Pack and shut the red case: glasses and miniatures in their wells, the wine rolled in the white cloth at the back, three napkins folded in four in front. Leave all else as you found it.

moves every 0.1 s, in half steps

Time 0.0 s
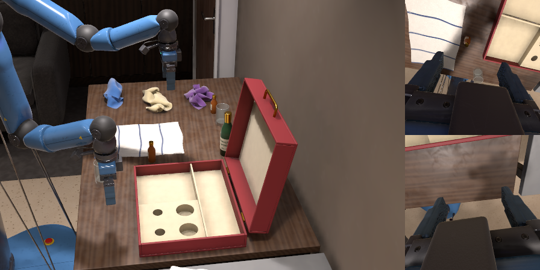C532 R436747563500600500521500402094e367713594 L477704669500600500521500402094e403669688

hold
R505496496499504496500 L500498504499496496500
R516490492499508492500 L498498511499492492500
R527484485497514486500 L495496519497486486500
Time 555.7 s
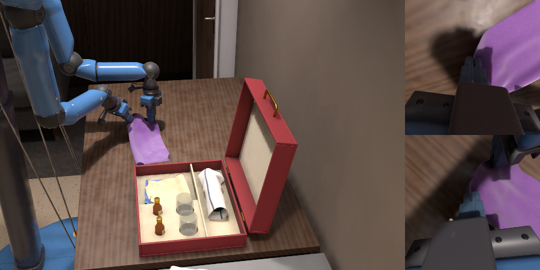C532 R431776723538579549583494445002e379711623 L453780729498600497456496410002e375710723

hold
R507490491497504497500 L507486495501494502500
R516478481493510494500 L516470487501488504500
R526466473488514492500 L527456481500484504500
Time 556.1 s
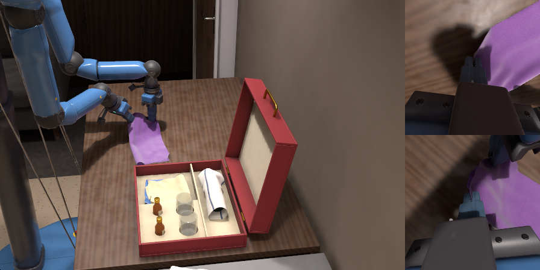C532 R433773721541579545581491443002e379711622 L454777728497600497460496408002e376710723

R532460466486518491500 L531448475500480504500
R533456464485520489500 L533444474500478506500
R532456462485518489500 L529446476498478507500
R529458465487512490500 L525450477498476505500
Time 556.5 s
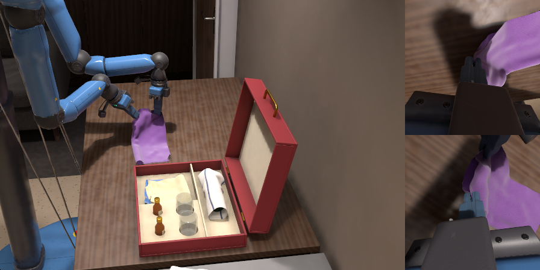C532 R440764714552580531572478434002e379711622 L461765722494600496476495403002e385708722

R527462466491506493500 L521454477497472503500
R522466468496498495500 L514460480494470502500
R518468469501490497500 L508466482494468502500
R516468468502488499500 L506468483494468502500
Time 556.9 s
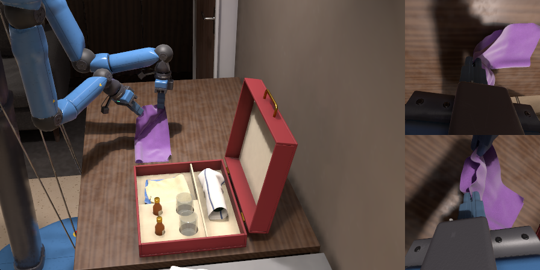C532 R445756706555579529572474436002e378712618 L464756718493599491498491400002e389706722

R516468468502486499500 L506468483494468500500
R518468469502486499500 L505468485494468500500
R518468469502488499500 L505468485494468500500
R517468472502488499500 L507468484494468500500
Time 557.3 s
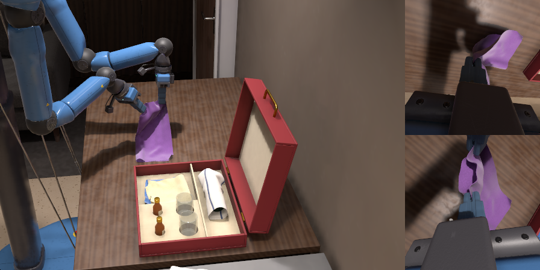C532 R449749699551578535578474443002e375712612 L466749714496599485523487404002e390706722

R516470470502486499500 L506470483494468500500
R516468470502486499500 L504470483494468500500
R516468468499488498500 L504468483494468500500
R516466468499488498500 L504466481493468498500
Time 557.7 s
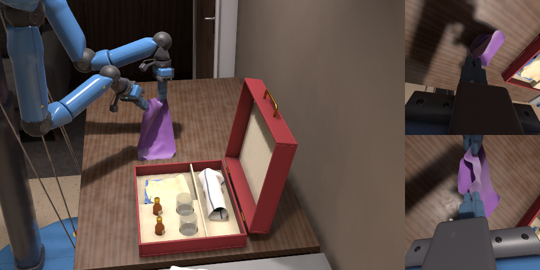C532 R452743694548577541583475450002e372711610 L467743711499598481543483411002e390706722

R513466467499488496500 L500466478490468497500
R510464466496488495500 L494466474488470496500
R507462463493488494500 L493462471487470494500
R507462463491488493500 L492460469486470492500
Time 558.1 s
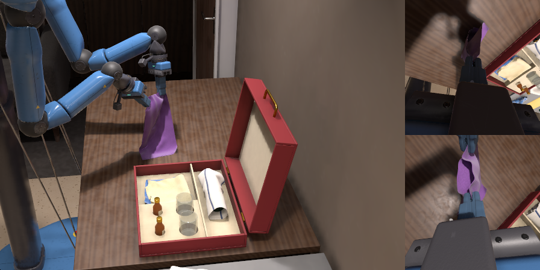C532 R455734685546577544587471460002e369711609 L466734705509596473565474428002e387707721

R507462463491488493500 L490462469486472492500
R509462462493488492500 L490462469486472492500
R509462462493488492500 L492462469487470494500
R507460463493488492500 L492462469487470494500
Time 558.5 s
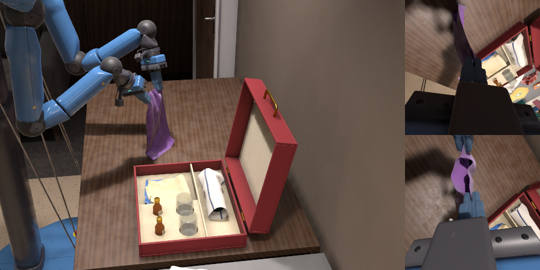C532 R456727678547577544588464469002e368711609 L465727699519593468576465445002e382709720

R507460463493486492500 L490462469486472492500
R509462462491486493500 L490460469486472492500
R508464460491488493500 L492462469486472492500
R506468455493490492500 L493470460487476494500
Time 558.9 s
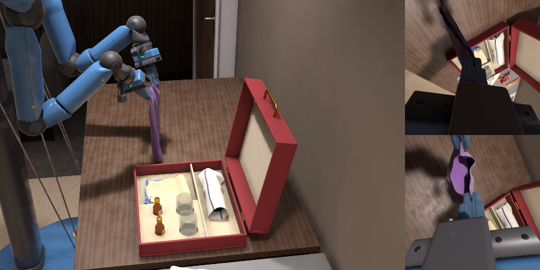C532 R458718669546577544588458481002e369711611 L463718692532588464584456467002e376710719

R508474448493492494500 L494476451490480495500
R506482438493492494500 L497482441492486495500
R506486431493492494500 L497484432492490495500
R505488429494494496500 L497488431494490496500
